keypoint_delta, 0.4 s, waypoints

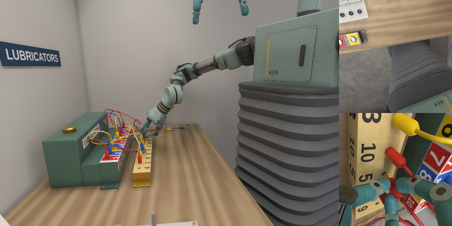R -130 306 884, -60 78 18, -75 -63 21, 11, tips 0 -16 147, 12 2 143, -12 1 144. L 116 -134 556, 0 100 0, -40 0 91, 142, tips 0 82 147, 71 -41 147, -71 -41 147. Base. Camera 384, -1 23 97, 100 3 0

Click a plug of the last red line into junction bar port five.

R500504500492495502508508497t500502499i482496490m519496489 L500500500 B500500500
